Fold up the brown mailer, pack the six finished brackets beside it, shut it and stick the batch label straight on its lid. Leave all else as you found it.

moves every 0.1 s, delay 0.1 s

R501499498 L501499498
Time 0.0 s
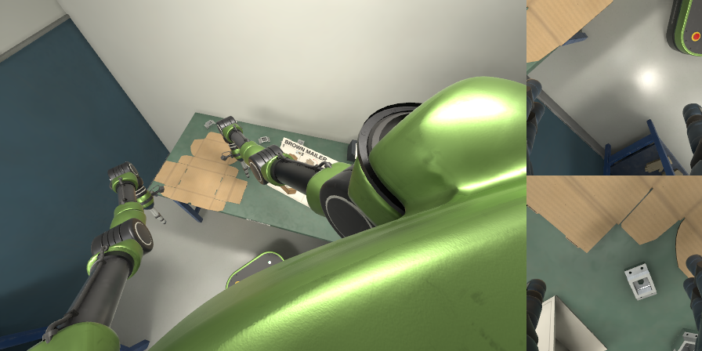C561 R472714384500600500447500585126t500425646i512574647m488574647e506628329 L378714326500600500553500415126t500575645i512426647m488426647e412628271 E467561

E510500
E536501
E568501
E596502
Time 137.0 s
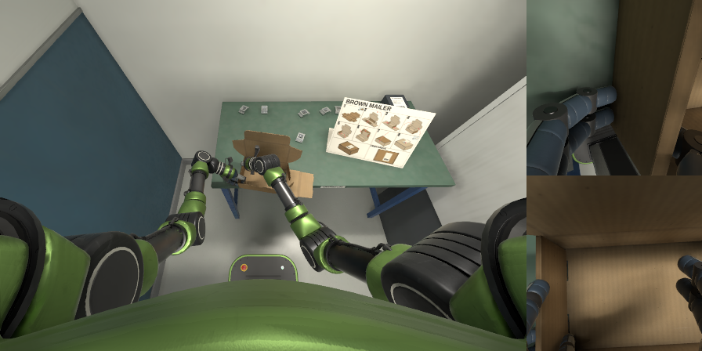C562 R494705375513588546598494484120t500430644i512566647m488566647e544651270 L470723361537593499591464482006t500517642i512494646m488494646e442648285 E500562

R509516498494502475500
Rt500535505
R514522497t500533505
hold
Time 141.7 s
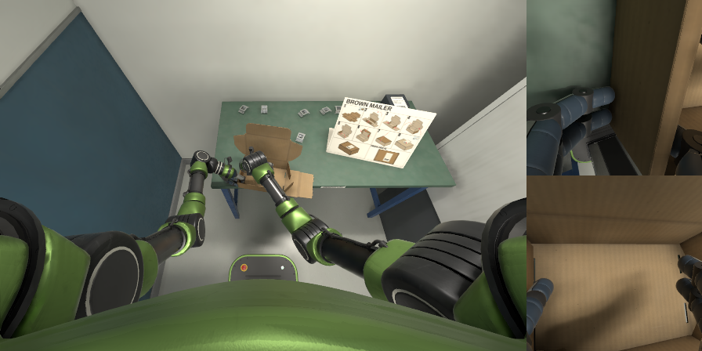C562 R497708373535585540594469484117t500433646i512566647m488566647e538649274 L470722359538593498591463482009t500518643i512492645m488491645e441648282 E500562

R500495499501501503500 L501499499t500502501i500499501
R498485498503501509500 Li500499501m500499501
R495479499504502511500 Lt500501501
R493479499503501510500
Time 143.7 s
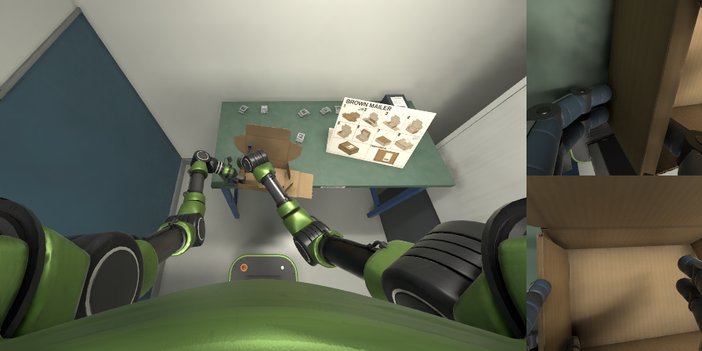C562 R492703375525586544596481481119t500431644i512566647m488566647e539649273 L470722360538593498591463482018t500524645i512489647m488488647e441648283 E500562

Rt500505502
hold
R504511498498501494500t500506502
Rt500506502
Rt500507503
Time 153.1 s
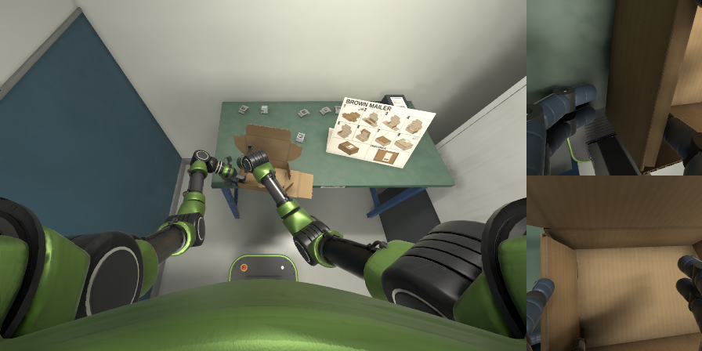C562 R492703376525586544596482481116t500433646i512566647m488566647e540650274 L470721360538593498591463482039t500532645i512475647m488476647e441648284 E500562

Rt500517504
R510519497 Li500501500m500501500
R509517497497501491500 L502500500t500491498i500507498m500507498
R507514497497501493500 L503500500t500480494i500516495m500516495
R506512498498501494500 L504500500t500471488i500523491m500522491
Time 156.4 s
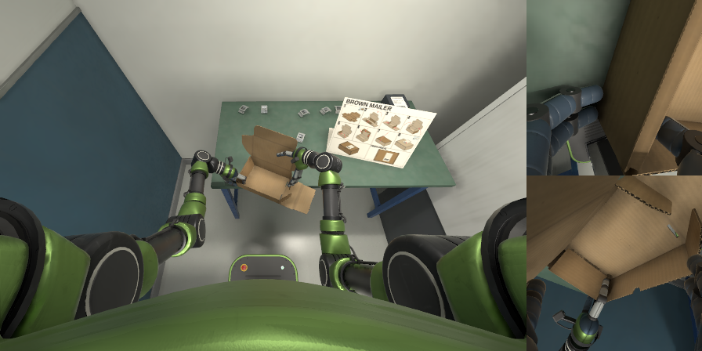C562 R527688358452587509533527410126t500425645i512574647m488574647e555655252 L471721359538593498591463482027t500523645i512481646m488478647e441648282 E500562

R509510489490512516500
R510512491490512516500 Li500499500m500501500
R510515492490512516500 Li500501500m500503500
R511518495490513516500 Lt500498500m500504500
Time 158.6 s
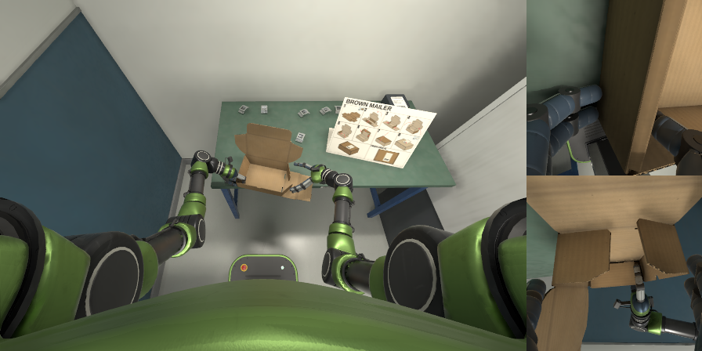C562 R541708360417554516481500402126t500425645i512574647m488574647e558654254 L471721359538593498591463482026t500523646i512480646m488478647e441648281 E500562

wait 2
Rt500494497i500505497m500505497
Rt500485492i500515492m500515492
Rt500477485i500524486m500523486
Rt500478484i500523484m500523484
Rt500485488i500515488
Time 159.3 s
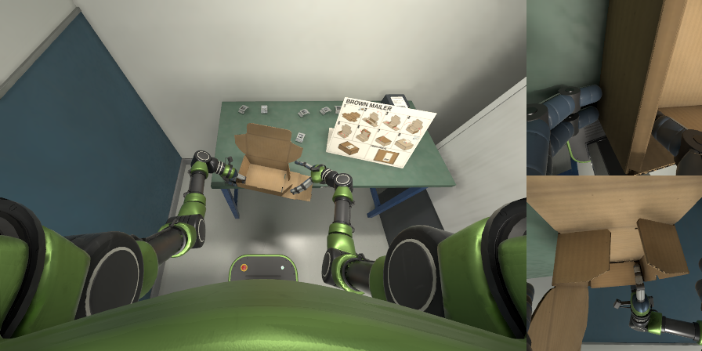C562 R541708360417554516481500402126t500408636i512591637m488591637e558654254 L471721359538593498591463482026t500523646i512480646m488478647e441648281 E500562

hold
hold
Ri500503498m500503498
R497501499500501500500t500499500i500502499m500502499
R489506498501502501500t500499500i500502499
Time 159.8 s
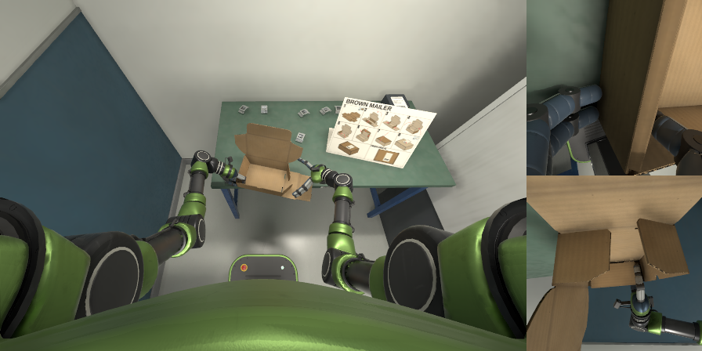C562 R541708360418554516481500402126t500398627i512601630m488601630e558654254 L471721359538593498591463482026t500523646i512480646m488478647e441648281 E500562

R480512497501503502500t500501501i500499501
R473516497501504502500t500504503i500497502m500497502
R472516497500504502500t500501500i500500499m500500499
R476514499500503502500t500504503i500498502m500497502
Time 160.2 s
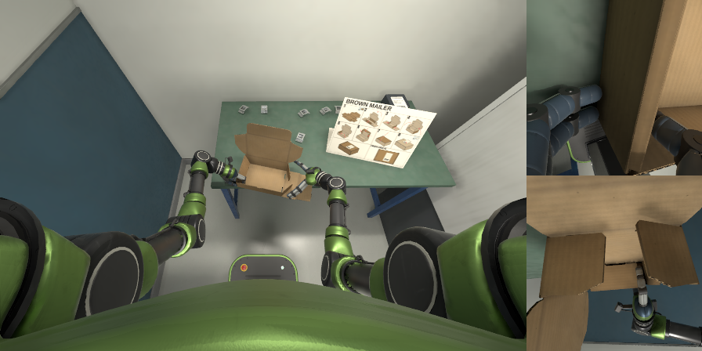C562 R533713359417552519477500403126t500400629i512599631m488600630e557655252 L471721359538593498591463482026t500523646i512480646m488478647e441648281 E500562

R481511500500502501500t500498498i500501500m500499500
R484509502t500499499m500501499
R487507502t500504502i500495502m500495503
Rt500512508i500489506m500487508
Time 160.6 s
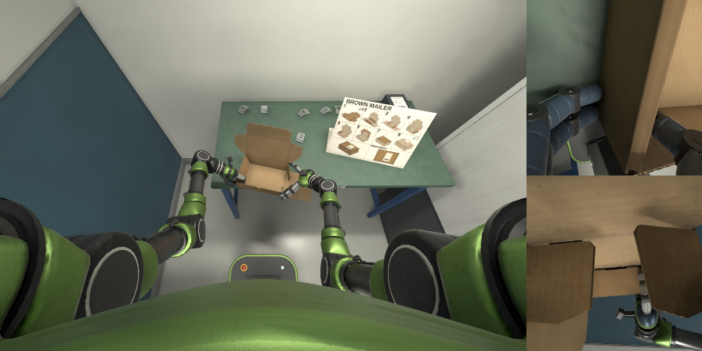C562 R527717360417552521475499403126t500400629i512599631m488598632e556655252 L471721359538593498591463482026t500523646i512480646m488478647e441648281 E500562

Rt500513509i500490506
R500499499t500499499i500489507m500502499
R501499498i500488508
R501499498t500500499i500499501m500497502
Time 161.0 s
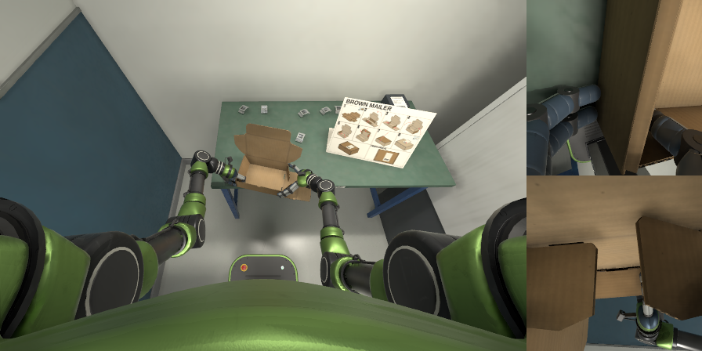C562 R527717360417552521475500403126t500405632i512588638m488593635e556654253 L470721359538593498591463482027t500522646i512479646m488477647e441648281 E500562

R502498499t500507505i500499500m500490505
R502498499t500508505m500490506
R502498498t500508505i500496502m500493504
R502498498m500497502
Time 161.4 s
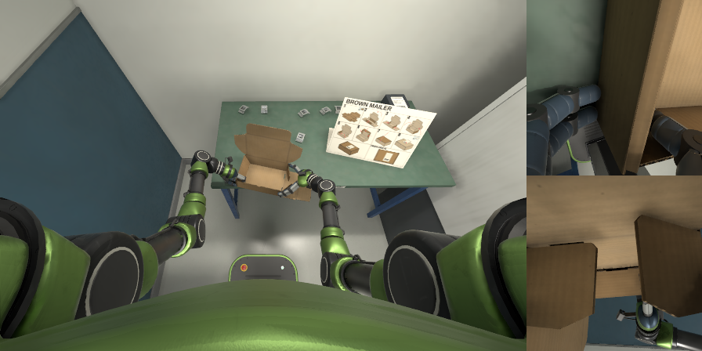C562 R527717360417552521475499403126t500408634i512586639m488587638e556655252 L470721359538593498591463482027t500523646i512479646m488477647e441648281 E500562

Ri500496502 Lt500497499i500504500m500504499
R501498499t500505503i500496502m500497502 L499500500500501500500t500487495i500511497m500512496
Rt500506503i500495502m500496502 L498500501t500476489i500519493m500520493
L497500502500502500500t500472485i500523490m500524490
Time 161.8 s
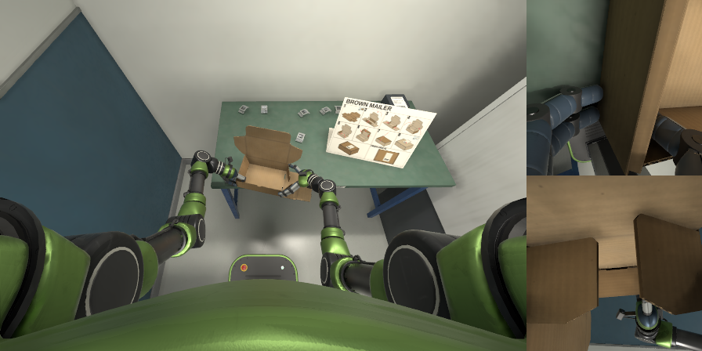C562 R528716360417552521475500403126t500410635i512584640m488586639e556655252 L470721359538593498591463482017t500517644i512483646m488481646e441648282 E500562

Rt500507504i500494503m500496502 L498500502500502500500t500482490
Rt500507504i500493503m500496502 L497500501500502500500t500482492i500520492m500521492
Rt500508505 L497500501500502500500m500520492
Rt500509505i500492504m500495503 L497500502t500482491
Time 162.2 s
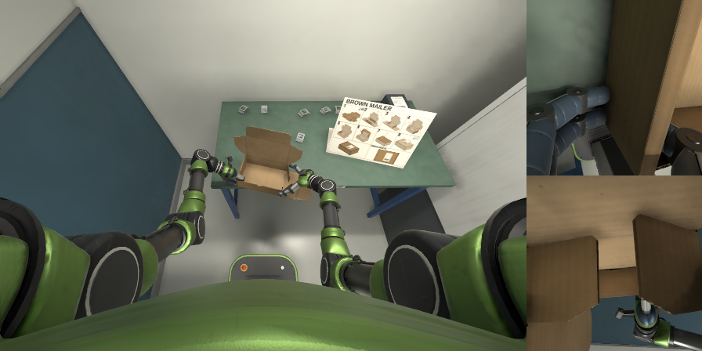C562 R528716360417552521475499403126t500411636i512583641m488585639e556655252 L469722360537593497591463479006t500511642i512489644m488487644e441647284 E500562

Ri500491504m500495503 L497500502500502499500t500479489i500520491m500520491
Rt500510505i500490504m500494503 L497500502500502499500
Rt500511506i500489505m500493503 L497500501500502499500
Rt500511506i500488505 L498500500
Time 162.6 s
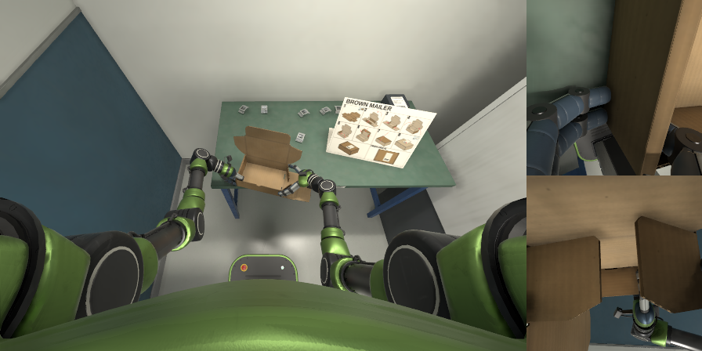C562 R528716360417552521475499403126t500412637i512582641m488585640e556655252 L468722361537593496590463478006t500511642i512489644m488488645e440646286 E500562

Rt500512506i500488505m500492504
Rt500512506i500487505m500491504
Rt500513506i500486506m500490505 L500499499
Rt500513506i500485506m500489505
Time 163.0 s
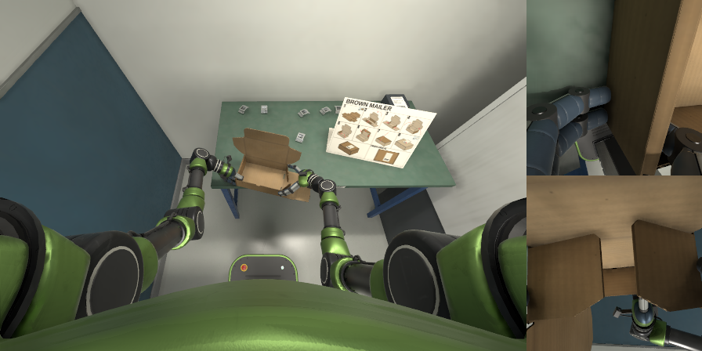C562 R528716360417552521475500403126t500415638i512580642m488583640e556655252 L468722361537593496590463477006t500511642i512489644m488488645e440646287 E500562

Rt500514506i500484506m500489505
Rt500516507i500483506m500488505
Ri500483506m500487505
Rt500517507i500482506
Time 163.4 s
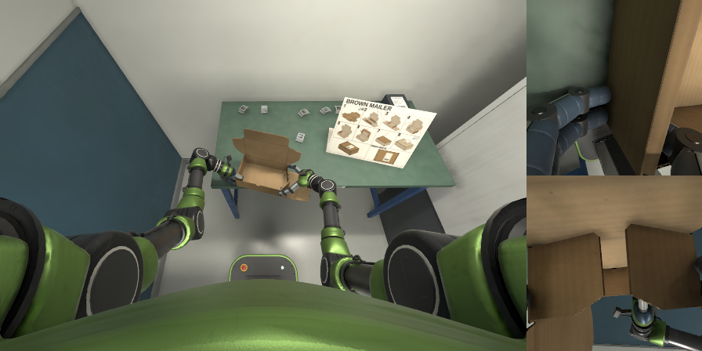C562 R528716360417552521476500403126t500415639i512579643m488583641e556655252 L468722361537593496590463477006t500511642i512489644m488488645e440646287 E500562

hold
hold
Lt500480490i500521490
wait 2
Ri500481506 L500502499
L501505499
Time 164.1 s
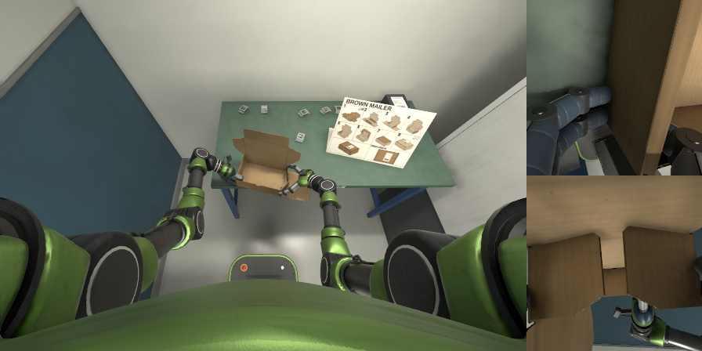C562 R528716360417552521476500403126t500415639i512579643m488582641e556655252 L468722361537593496590463477006t500512642i512489644m488488645e440646287 E500562

L501507499
L501510499
L502512498
L502513498
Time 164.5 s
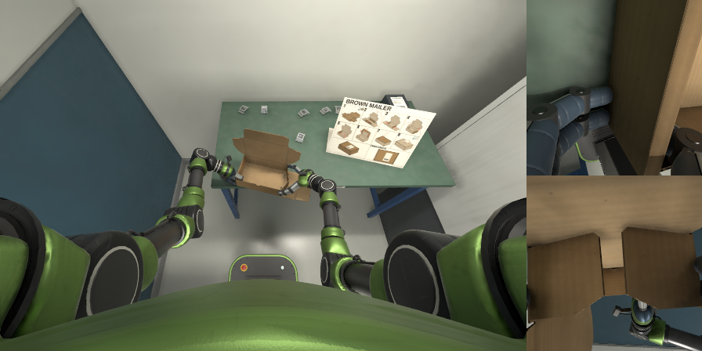C562 R528716360417552521476500403126t500415639i512578643m488582641e556655253 L468723362537593496590463477005t500513643i512491643m488490644e440646289 E500562

L503514498t500476486i500516493m500516493
Rt500516506i500480506m500488505 L503514498
L504514497
L504513497499500500500
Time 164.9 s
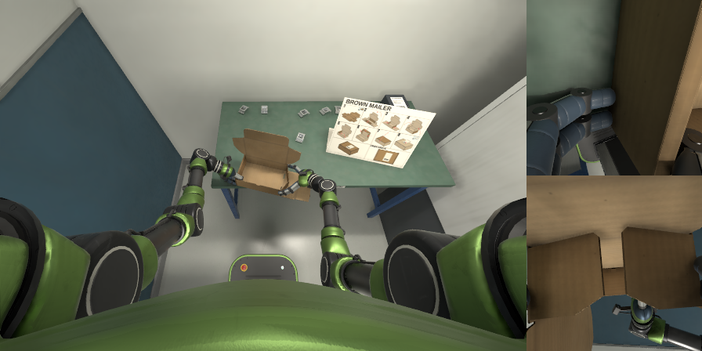C562 R528716361417552521476500403126t500415638i512578643m488582641e556655254 L467724363537593497590463477004t500514643i512493642m488493641e440645290 E500562

hold
hold
hold
R499499499t500508504i500490504m500494503
R499499498500500500500t500500501i500500501m500500501
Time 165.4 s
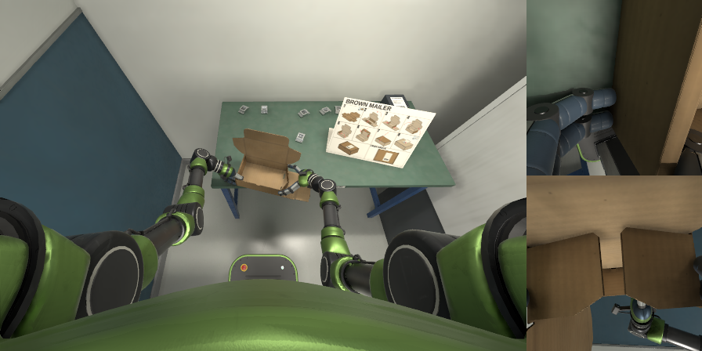C562 R528716361417552520476500403126t500415638i512578643m488582641e556655254 L467725363537593496590463476003t500514643i512494641m488493640e440645291 E500562

Rt500498499i500502499m500502499
R500500499t500498499i500503498m500503498
R503498499t500497498i500504497m500504497
R508495498t500492496i500512493m500509494
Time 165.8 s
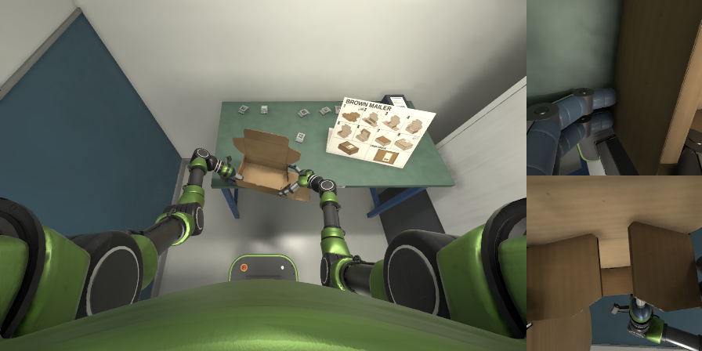C562 R528716360417552520476500403126t500411636i512581642m488585640e556655253 L467725363537593496590463476003t500514643i512494641m488493640e440645291 E500562

R518490495t500489493i500513492m500509494 L504511497
R527485490t500497498i500506496m500503498
R535481483t500503501i500502498m500500499
R534479476501499499500t500502501i500496503m500497502
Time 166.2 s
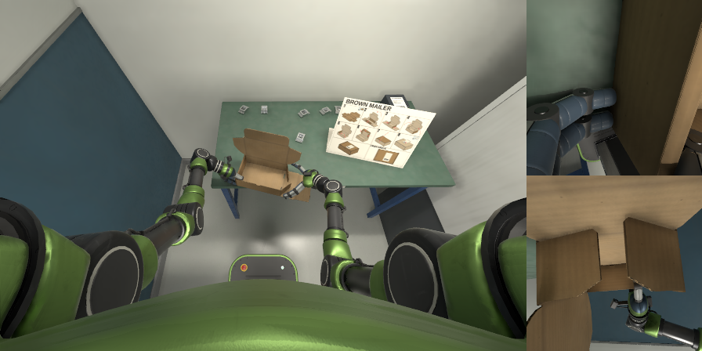C562 R534712358417552521476500403126t500404632i512591636m488592635e556655251 L467725363537593496590463476003t500514643i512494641m488493640e440645291 E500562

R512480472502495495500t500503502i500497502m500496503
R486480473504491490500t500505503i500495504m500496503
R471484477505487487500t500504503i500495503m500495503
R469488482506486485500t500508506i500494504m500495504
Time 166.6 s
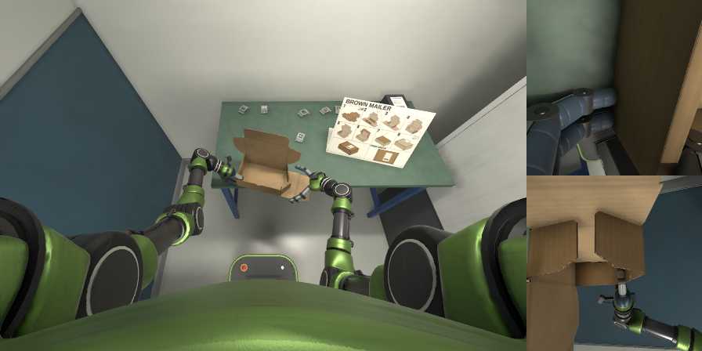C562 R535705348421559516484505401126t500410635i512586639m488587638e553655241 L467725363537593496590463476003t500514643i512494641m488493640e440645291 E500562

R474492486506485485500t500509507i500494504m500496503
R479494489506485484500t500508505m500493505
R483496492506484484500t500506504i500495503
R485497495506484484500t500507503i500494503m500494503
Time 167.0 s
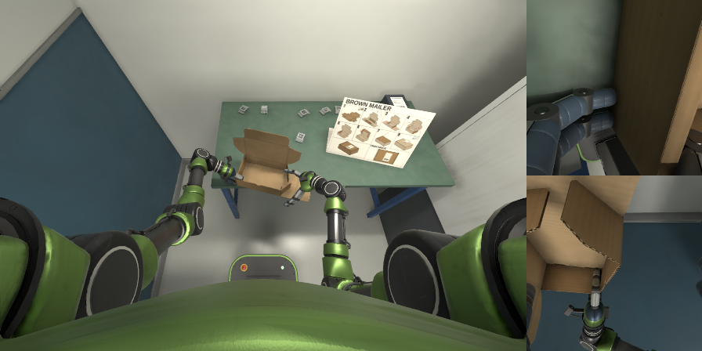C562 R528703343430571509501513401126t500418642i512581643m488582642e554654237 L468725363537593496590463476003t500514643i512494641m488493640e440645291 E500562

R486498497506485485500t500505503i500495503m500494503
R488498499506485485500t500505503i500492503m500495503
R489498500506485485500t500504502i500496502m500496502
R491498502507485484500t500506501i500492501m500493501
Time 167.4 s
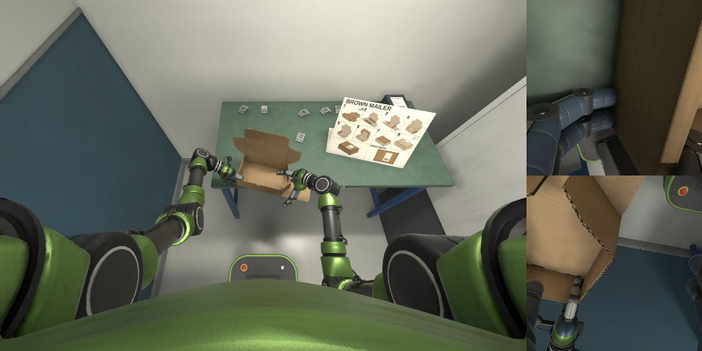C562 R523702342444583502522518404126t500424645i512574646m488575646e555654238 L468725363537593496590463476003t500514643i512494641m488493640e440645291 E500562

R491498503507485484500t500505500m500495500
R492499504507485484500t500505500m500495500
R492499506507485485500t500504500i500498500m500496500
R492498507507485485500t500508502i500494501m500493502
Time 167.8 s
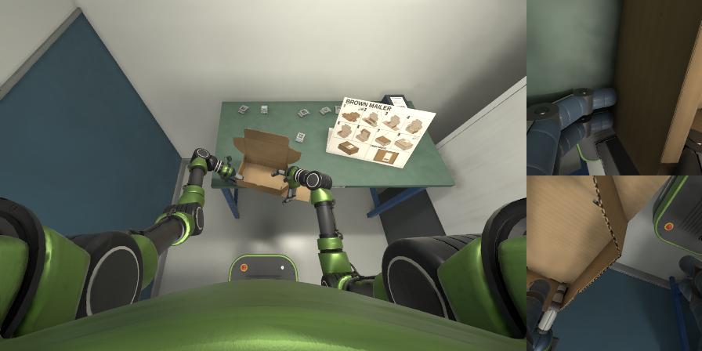C562 R521702343461592501542519411121t500430646i512567647m488569647e556655241 L468725363537593496590463476003t500514643i512494641m488493640e440645291 E500562

R492497509507485485500t500502500i500499500m500498500
R492497510507485484500t500508501i500494501m500494501
R491496512507485484500t500497499i500501499m500502499
R491496513507485484500t500497499i500502499m500502499
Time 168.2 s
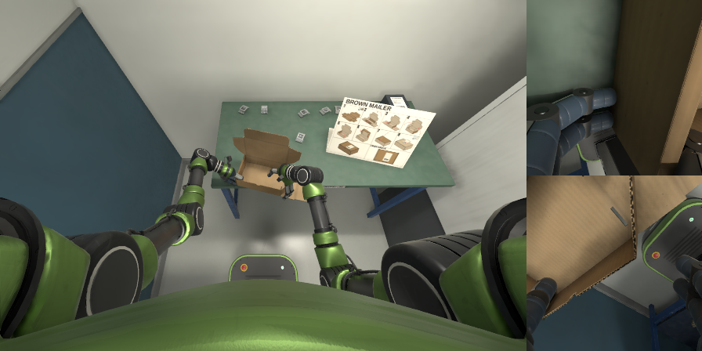C562 R518701346480598503563515424109t500437647i512563647m488563647e555655247 L468725363537593496590463476003t500514643i512494641m488493640e440645291 E500562

R490495515508486485500
R489495515508486485500
R488495517508486485500
R486494518508485484500
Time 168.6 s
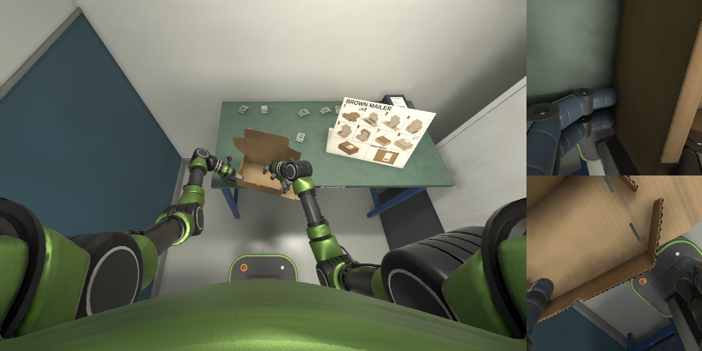C562 R515700351496599509575510435116t500433646i512566646m488566647e554655251 L468725363537593496590463476003t500514643i512494641m488493640e440645291 E500562

R484493520508485484500
R482493521508485484500
R480493523508486485500
R478492525508486485500
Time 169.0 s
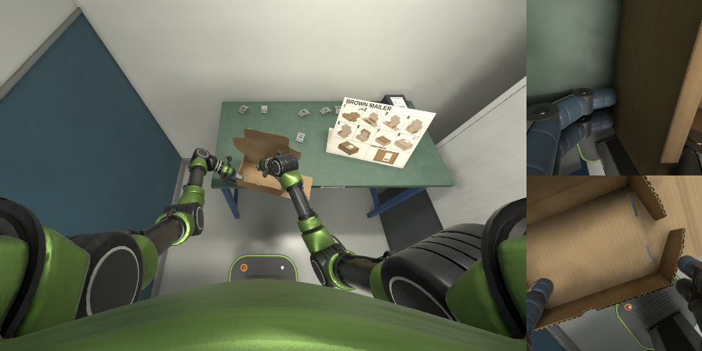C562 R510697358512597520587499450116t500433646i512566646m488566647e551654258 L468725363537593496590463476003t500514643i512494641m488493640e440645291 E500562

R473493527508486485500
R469494529509485485500
R463498533509485486500
R460502534508487487500
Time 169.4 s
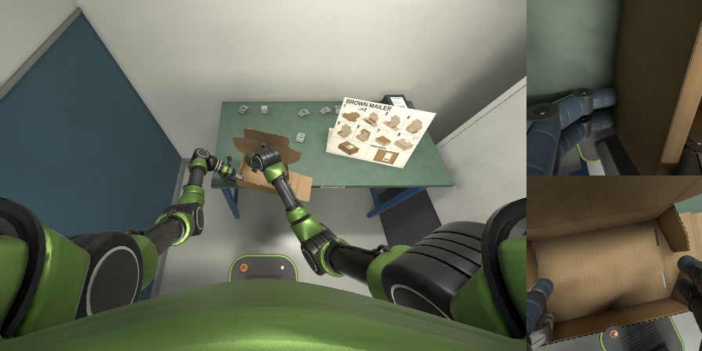C562 R501695368525591532593487465116t500433646i512566646m488566646e545652267 L468725363537593496590463476003t500514643i512494641m488493640e440645291 E500562

R469507525506491491500
R481510514
R492512504
R497511502
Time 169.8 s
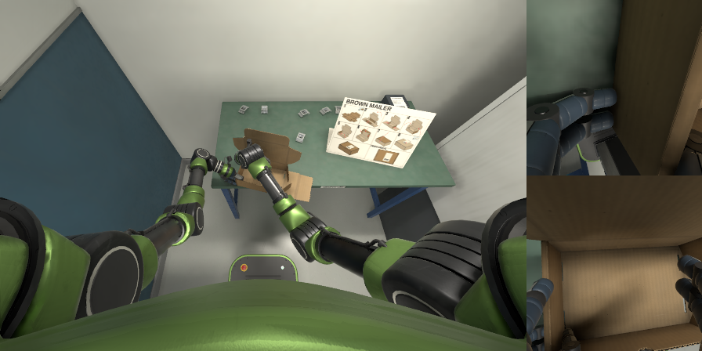C562 R491697376531586540594478473116t500433646i512566646m488566646e537648276 L468725362537593496590463476003t500514643i512494641m488494640e441645290 E500562

R499509500
hold
hold
hold
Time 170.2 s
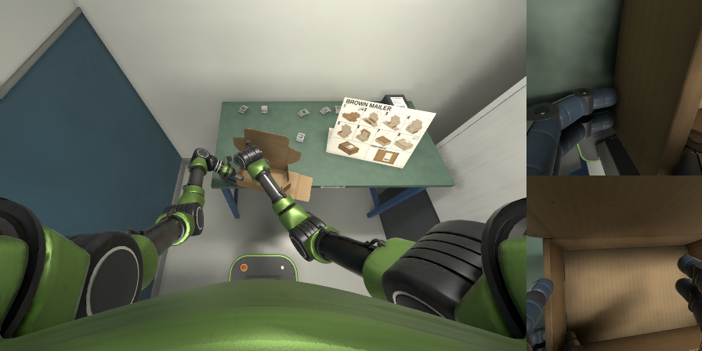C562 R490700376531586540594479473116t500433646i512566646m488566646e536648277 L468725363537593496590463476003t500514643i512494641m488494640e440645291 E500562

hold
hold
hold
R502500501
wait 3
R502503500
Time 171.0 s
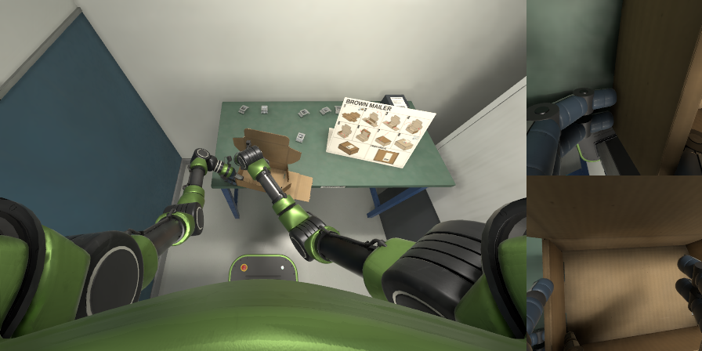C562 R491700376531586540594479473116t500433646i512566646m488566646e537648277 L468725363537593496590463476003t500514643i512494641m488494640e440645291 E500562

R502506500
R503508500
R503507500499500499500
R503506500499500498500
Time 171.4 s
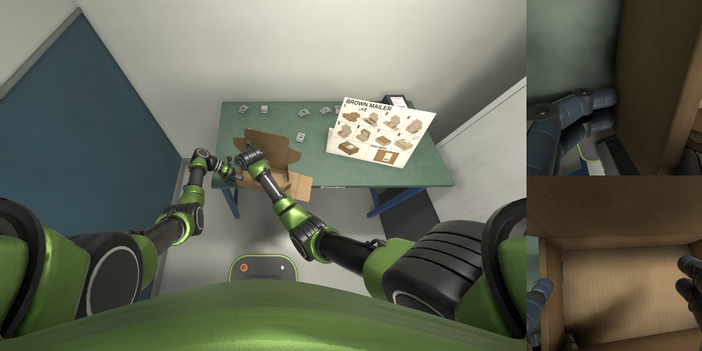C562 R491702376531586540594479473116t500433646i512566646m488566646e537648277 L468725363537593496590463476003t500514643i512494641m488494640e440645291 E500562

R503506499499500497500
R504508499499500496500t500501500
R505510499498500495500
R506512499498500494500t500502501
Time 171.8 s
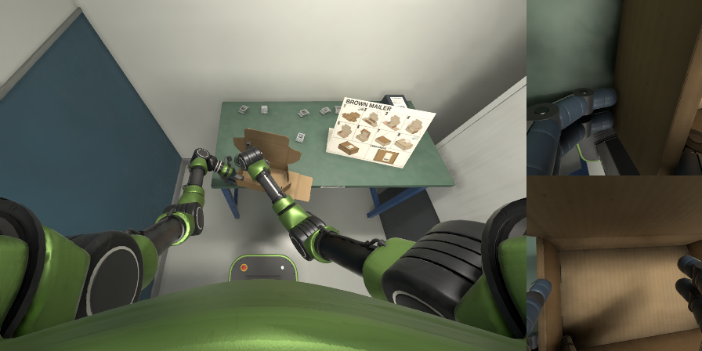C562 R491702377532586540594478473118t500431645i512566646m488566646e536648277 L468725363537593496590463476003t500514643i512494641m488494640e440645291 E500562

R506513498t500503501
R506514498497500494500t500504502
Rt500505502
Rt500506502
Rt500507502
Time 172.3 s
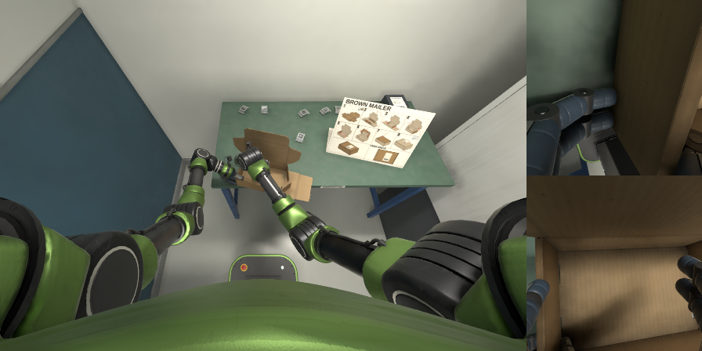C562 R491702377532585541594477473119t500430644i512566646m488566646e536648278 L468725363537593496590463476003t500514643i512494641m488494640e440645292 E500562

Rt500507503
Rt500508503
R506513498t500508503
Rt500509503
R506514498
R507516498496501492500t500509503
R508517498t500510503
R509519498496501491500
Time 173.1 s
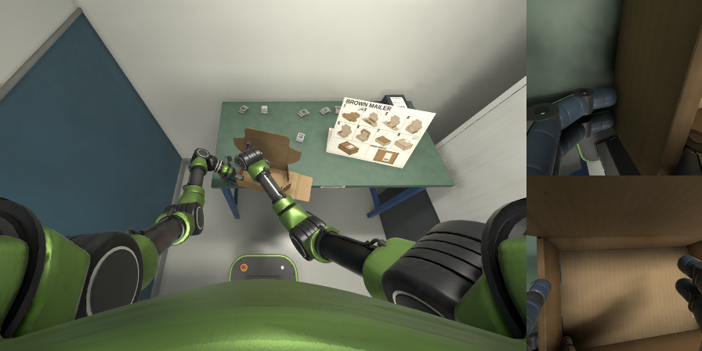C562 R491702377532586541594478473118t500431645i512566646m488566646e536648278 L468725363537593496590463476004t500514643i512494641m488494640e440645292 E500562

R510521498495501490500
R510522498t500511503
R511524497494501489500
R511526497494501488500t500512504
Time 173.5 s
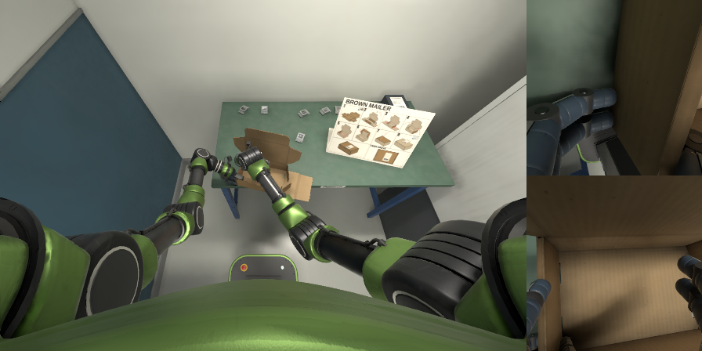C562 R491702378532585541594477473118t500431645i512566646m488566646e536648278 L468725364537593497590463476004t500514643i512494641m488493640e440645292 E500562

R512526497
Rt500513504
Rt500514504
hold
R511526497t500515504
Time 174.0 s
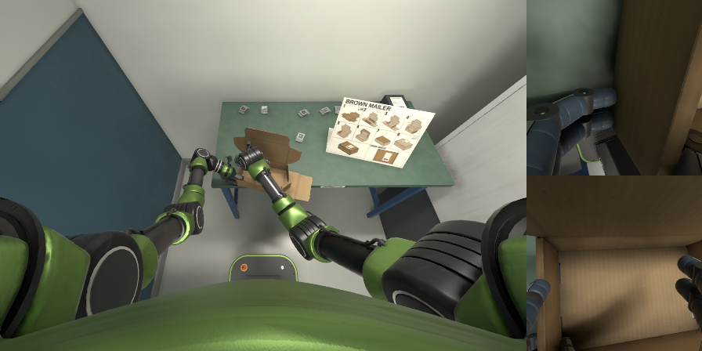C562 R491702378532586541594478473119t500430644i512566646m488566646e536648279 L468725364537593497590463476004t500514643i512494641m488493640e440644293 E500562

Rt500515505
Rt500516505
Rt500516505
Rt500517505 Lt500476488i500511496m500510498
Lt500481491i500508498m500507499
Lt500484493i500506499m500505501
Rt500518504 Lt500486495i500504500m500503502
Lt500487495i500503500m500502502
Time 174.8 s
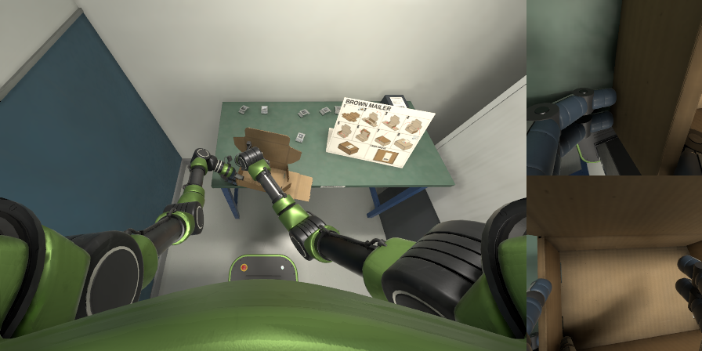C562 R491702378532586541594478473118t500431645i512566646m488566646e537648278 L468725364537593497590463476004t500515643i512494642m488493641e440644293 E500562

Lt500488496i500502501m500501502
Rt500518504 Lt500489496i500501501m500500502
Lm500499503
Lt500490496i500500501
hold
Lt500490497
Rt500518504
Lm500498503
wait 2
R512523497495501489500 Lt500488496i500501501m500500503
R510519497496501490500 Lt500488495m500500502
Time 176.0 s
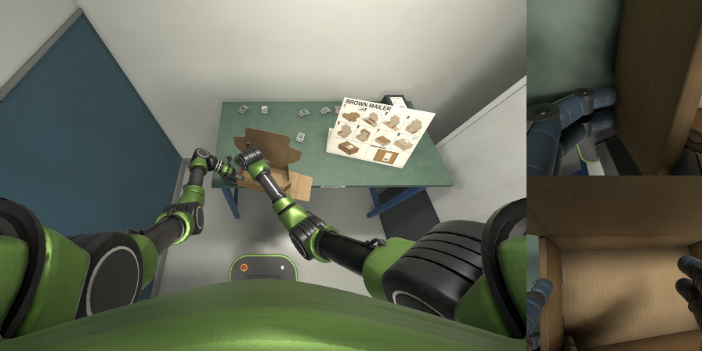C562 R491702378532586541594478473117t500432645i512566646m488566646e537648278 L468725364537593497590463476005t500515644i512494642m488494641e441645292 E500562

R508515498496501492500
R506511498497501493500t500519504 Li500502501
R505508499497500495500
R504505499498500496500t500518504
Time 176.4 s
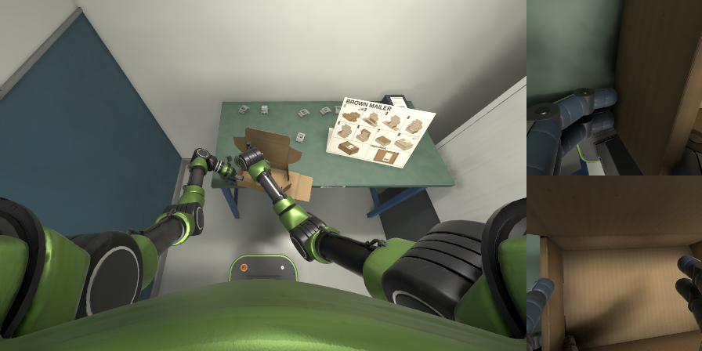C562 R491702377531586541594479473114t500435646i512566646m488566646e537648277 L468724363537593496590463476005t500516644i512495642m488494640e441645291 E500562

R504504499t500514503 L503511497501500499500
Rt500512503 L503511497503500499500
Rt500509502 L503511497504500499500
R504505499t500506501 L503511497504499499500
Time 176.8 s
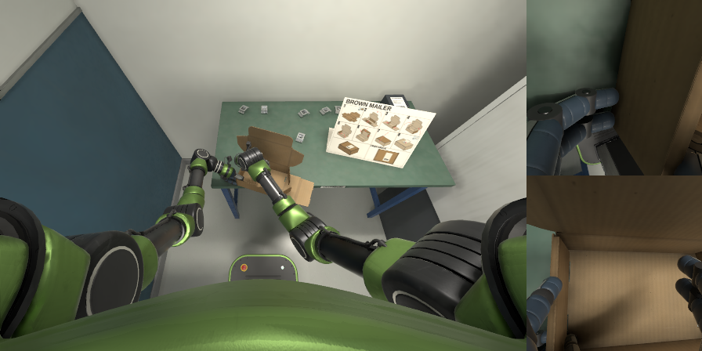C562 R491702377531586541594479474109t500440648i512566646m488566646e537648277 L468725363538593499590463475005t500517644i512495642m488494640e440645289 E500562

Rt500505501 L503511497504499498500
R504506499499500497500t500504500 L503511497504499498500
Rt500502500 L503511497504500498500
Rt500501500
